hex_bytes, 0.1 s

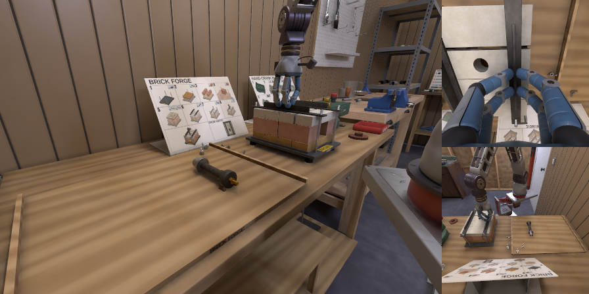R 224 95 725, -1 100 -1, -75 -1 -66, 3, tips 19 -10 146, 18 9 147, -18 9 148, -18 -10 147. Base. Camera 1096, 0 34 94, 100 1 0

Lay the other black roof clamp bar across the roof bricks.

85D7D979F800800800FBA8007F07FD8008008008008008008007EC808800800800
